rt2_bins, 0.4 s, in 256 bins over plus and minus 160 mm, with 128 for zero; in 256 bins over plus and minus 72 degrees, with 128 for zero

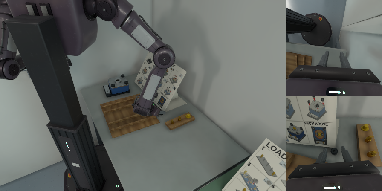R 206 -428 789, 63 -45 -64, -58 -82 0, 46. L 227 201 940, 0 0 -100, 70 71 0, 37. Base. Camera -671 -554 1590, 76 21 -61, 24 -97 -2

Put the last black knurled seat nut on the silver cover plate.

0 133 125 113 128 128 128 149 128 128 128 128 128 128 170 128 128 128
